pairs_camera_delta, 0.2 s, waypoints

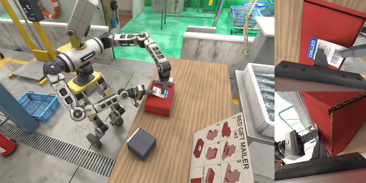R 104 4 1008, 93 -5 35, -24 63 74, 0. L 176 5 1010, 6 71 70, -95 -16 25, 0. Base. Camera 811, -6 -72 -70

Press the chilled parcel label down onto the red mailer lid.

R: position x=+0 y=-1 z=-1 rotation rx=-0.2 ry=+0.3 rz=-0.3 grip=+13 | L: position x=+1 y=+3 z=+4 rotation rx=+0.1 ry=+0.1 rz=+0.0 | base forward=+0 left=+0 turn_left=+0.0
